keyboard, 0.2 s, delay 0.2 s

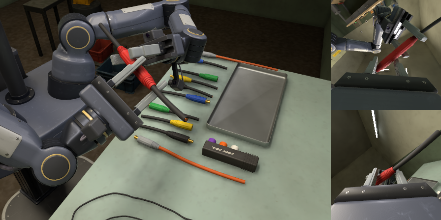R -26 307 445, 70 -34 63, 68 61 -42, 48. L -77 305 505, -65 -28 -71, 72 -54 -44, 47. Camera 640, 0 66 75, 100 -1 0

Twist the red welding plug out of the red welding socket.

R> x10 L> d1 f1 x10
